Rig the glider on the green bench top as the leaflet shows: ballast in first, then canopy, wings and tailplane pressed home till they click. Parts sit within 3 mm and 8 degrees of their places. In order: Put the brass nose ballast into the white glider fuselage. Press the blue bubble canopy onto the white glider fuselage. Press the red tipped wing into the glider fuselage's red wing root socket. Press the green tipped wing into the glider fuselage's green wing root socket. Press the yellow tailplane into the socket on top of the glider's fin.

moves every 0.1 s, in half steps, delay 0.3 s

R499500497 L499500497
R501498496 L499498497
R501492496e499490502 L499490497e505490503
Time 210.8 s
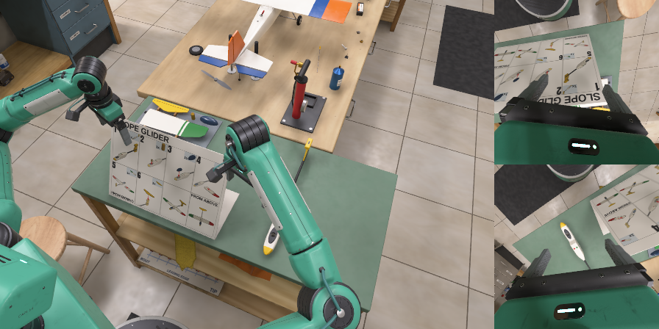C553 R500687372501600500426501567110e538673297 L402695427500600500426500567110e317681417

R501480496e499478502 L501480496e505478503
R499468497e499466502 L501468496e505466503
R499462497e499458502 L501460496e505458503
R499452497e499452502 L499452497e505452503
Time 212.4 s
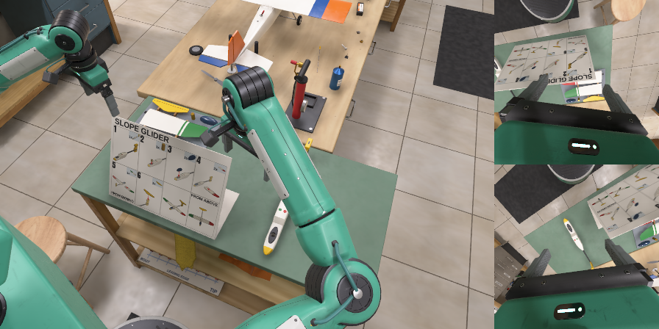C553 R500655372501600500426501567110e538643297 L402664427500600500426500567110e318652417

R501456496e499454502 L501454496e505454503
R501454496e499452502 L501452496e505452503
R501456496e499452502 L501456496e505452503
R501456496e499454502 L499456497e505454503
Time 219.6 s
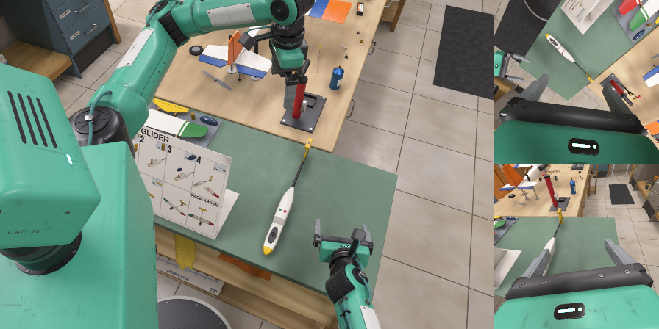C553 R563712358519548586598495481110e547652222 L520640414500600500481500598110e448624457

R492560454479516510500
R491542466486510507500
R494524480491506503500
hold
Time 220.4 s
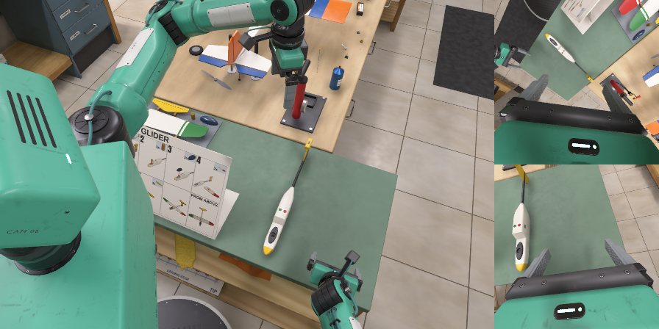C553 R563735343528571565592500460110e546655222 L520640414500600500481500598110e447624457

hold
R496502495
R494502494
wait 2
L494502498
L485514509
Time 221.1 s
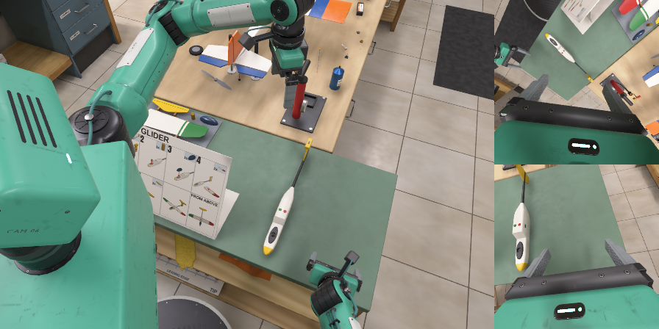C553 R562735342528571565592500461110e546656222 L520640414500600500481500598110e447624457

Re504498519 L473530523500502500497e450500508
L456552545500506500500e416502512
L442568563500510500488
L434580572500512500500
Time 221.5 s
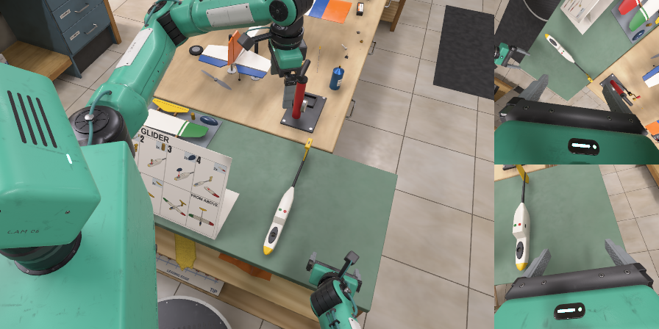C553 R563735342528571565592500461110e546656222 L519641415500600500481500598110e445625457

L432584575500514500488
L431584577500516500500
L432582575501518498488
L432582575501518498500
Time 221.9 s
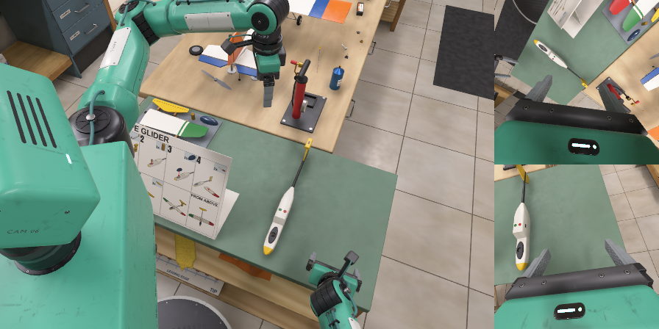C553 R562735342528571565592500461110e546656222 L509654428500600500488500599095e424625459

L431584577500520500488
L431584577500520500500e443490482
L433584578501520498489
L433582578501518498500
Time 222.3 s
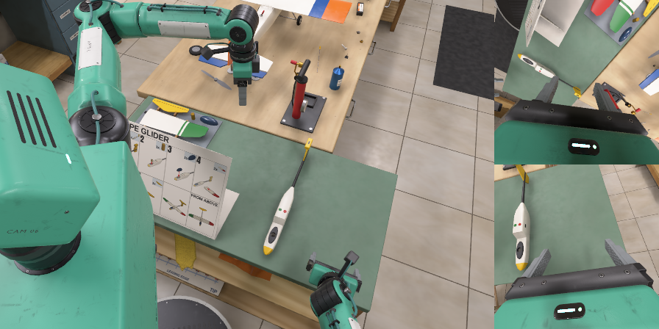C553 R562735342528571565592500461110e546656222 L495672445500600500501500600071e401623455

R494500498 L431584577502518501488
R476502508 L432582575503520499500
R451506520500500500486 L431584577501520498500
R415508535 L433582578501518498500
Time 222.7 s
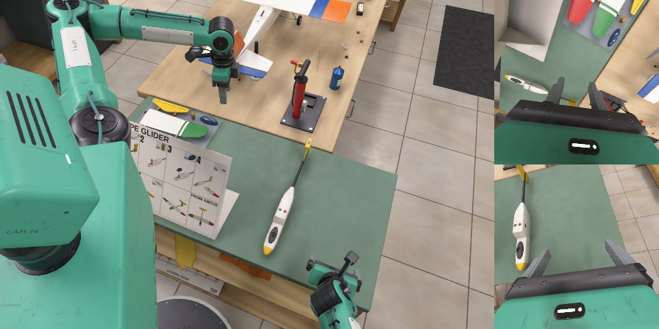C553 R562735342528571565592500461110e546656222 L481690462500600499515501599048e387619450

R391510546500500500482 L433582578502516501500e520512510
R375512557 L434584576502514501500e523520513
R375516560502500501493 L435584574501514498503e534520517
R384526568 L435588574501512498500
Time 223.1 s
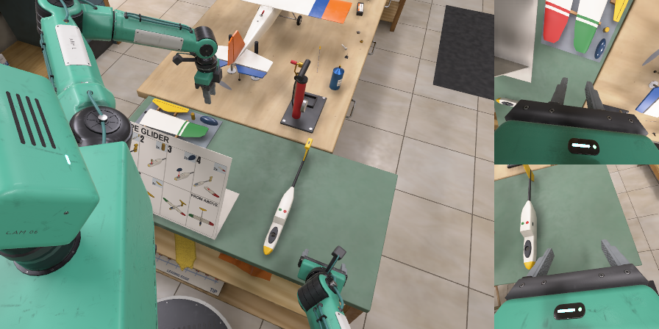C553 R553736347528571565592500461096e545661225 L467708479500600499529500596036e383616448

R404538574 L438588569503508499494
R446554575 L451590557
R487566571 L464588541
R510560554 L481574521
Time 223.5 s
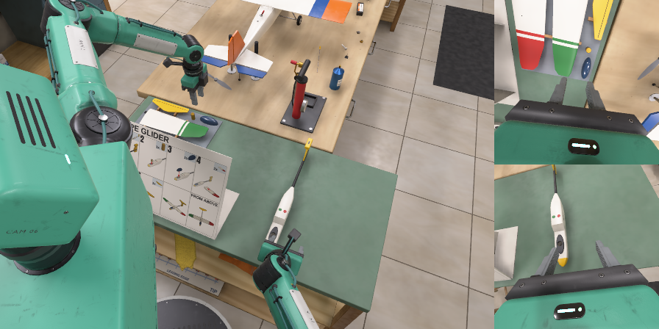C553 R528740360527571565592501461075e539674238 L453727496500600499539501592039e387619450

R514544538 L492554505
R509522515 L499528494
R502508501
hold
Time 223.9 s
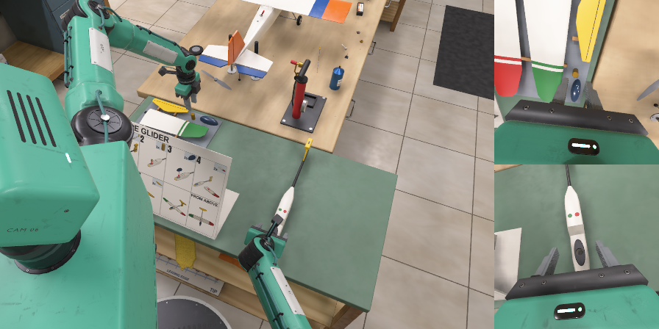C553 R522752375527571565592500461075e532683254 L445745506500600500540500592033e397624454

hold
R499502497
hold
hold
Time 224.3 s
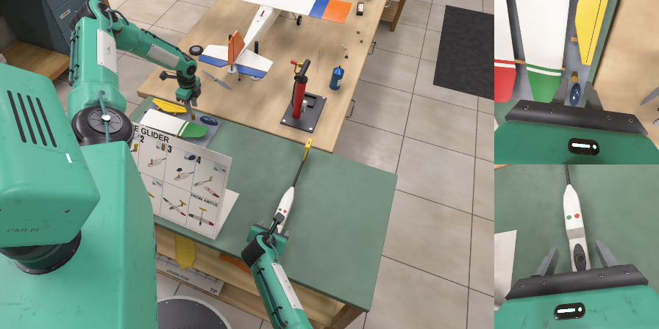C553 R523755378527571565592500461075e531684256 L445749505500600500540500592033e400625455

hold
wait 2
L497498493
L498498492
L498498492
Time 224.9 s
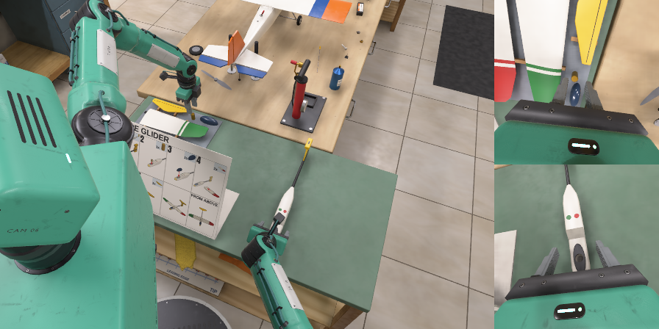C553 R523755378527571565592501461075e531684256 L445749505500600500540500592033e400625455

hold
hold
R503508507501500498487 L497514493
R509516515501498498479 L495530492499498502500
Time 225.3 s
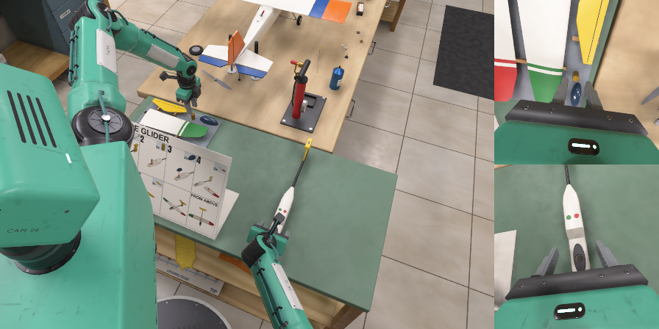C553 R523755378527571565592501461075e531684256 L445749505500600500540500592033e400625455

R510520518 L496534495
R509520515 L498528496
R503514509 L499516494
R499508504 L499506494
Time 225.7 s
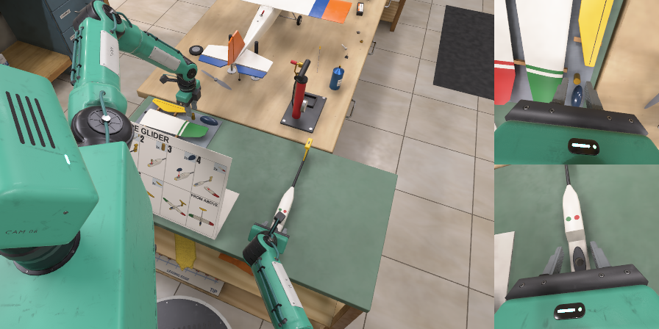C553 R525757380527570566592500462054e530685258 L445753504500600500539501592033e402626455

hold
R498502496501500498503
R498500496499500497472 L496498495500500500473
hold
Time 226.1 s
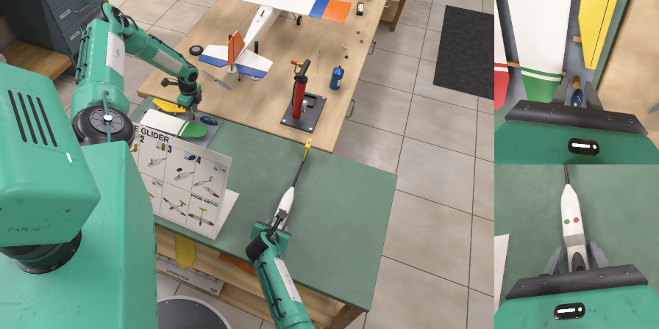C553 R526759383527570566592500462054e528685261 L445756504500600500539501592033e406628456

R497500498500500500500
hold
hold
hold
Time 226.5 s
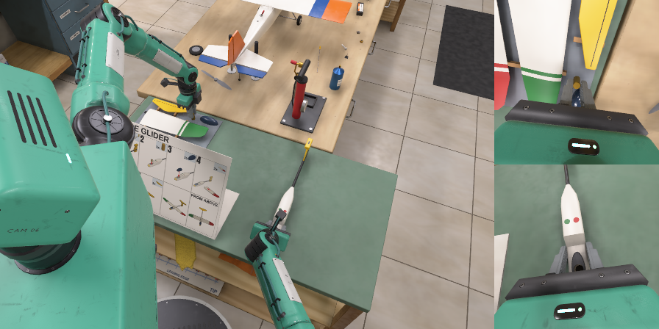C553 R526759383528570566592499462038e528685261 L445756504500600499539501592015e406628456

R503494495 L499478494
R514488490 L503456492
R540490479 L515438474500502500500
R564496468 L532434451500504500500
R585500458e525472480 L553438427500516500500
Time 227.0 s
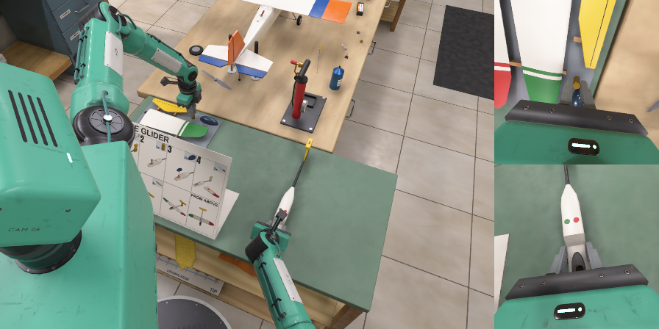C553 R527759382528570566592499462037e528685261 L445754504500600500539500592015e404627456

R594502454502500501500e525468480 L566448409500530500500
R591502456e525464488 L574460401500542500500e503508502
R576502464e520466499 L577472397500548500500e519516508
R547510476e509482508 L579480397498554499500e535518513
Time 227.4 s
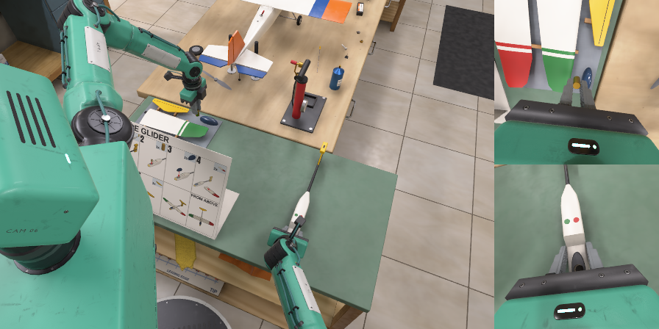C553 R541758376528570566592499462037e533680256 L453740493500600500547500588015e395622453

R523514486e499496516 L579484394497558501500e547518516
R504512493e496502521 L579486394499560502500
Re497498522 L579488394500564500500
L580490395500564500500
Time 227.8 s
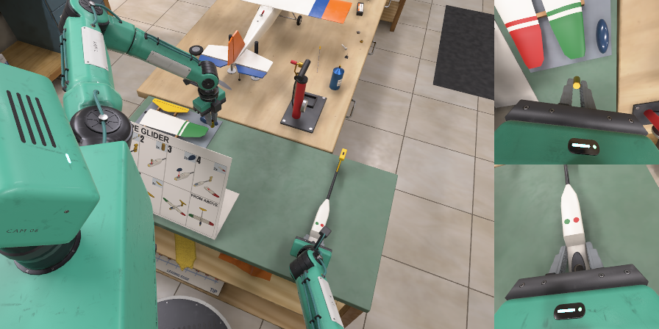C553 R555759370527570566592500462037e538675251 L470734472500600500576500566015e394622453

R496506495499500502538 L580492395500564500500
L580494395498562499500
L580494395498560499500
L579496394500556500500
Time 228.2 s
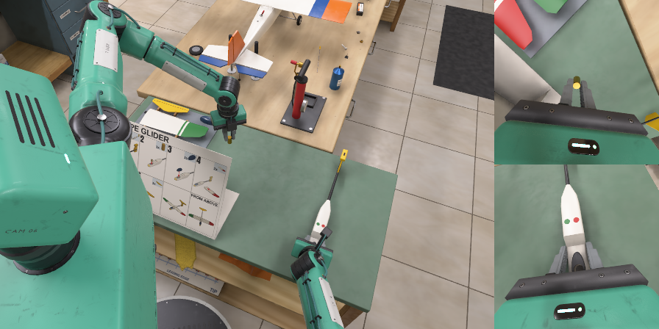C553 R556759370527570566592500462037e537675251 L487732450499600501597500525015e405626456

R496498495 L577496393500550500500
R491486485 L577498393500544500500e619530494
R486472470 L580498392498536499500
R483452449 L579500394498522499500
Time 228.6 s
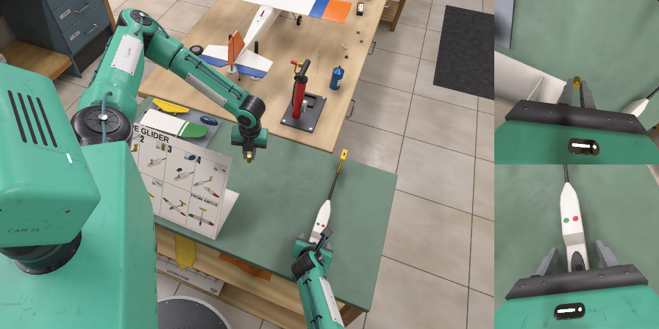C553 R556760369527570566592500462075e538675251 L504731429500600501598501482015e423632458

R489438433 L575504392500508500500
R515440426e525452440 L575508392
R546452425e524444449 L574512391
R572466430e525434466 L572520394
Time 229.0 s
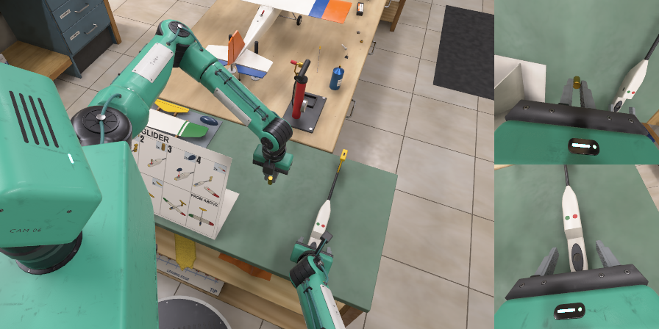C553 R554752362527570566592500462075e540672244 L521731406500600500592500461015e447639456

R589472434e525426480 L570526393
R594478437e525420495 L567534393
R594478437 L561540396
R591478438 L551546407
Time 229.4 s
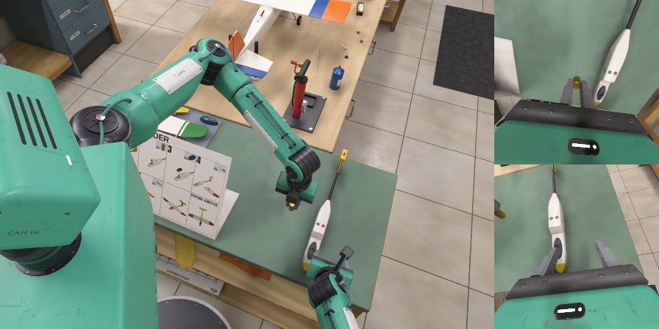C553 R565742347527570566592500462075e545661229 L537734384499600500592501461015e472646446

R583480442 L541546426e559532436
R563484455 L523546458
R541488470 L508542484
R517496485 L497526498
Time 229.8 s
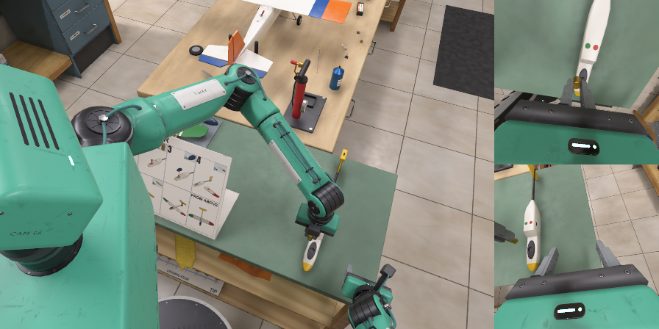C553 R585737334527570566592500462075e549645224 L550742363499600500592501461015e491654431

hold
hold
hold
hold
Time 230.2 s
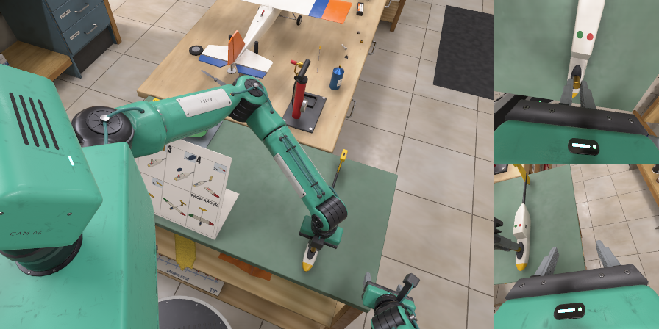C553 R594734329527570566592500462075e551636226 L552749360500600500592500461015e495658424

L498500499
hold
hold
hold
hold
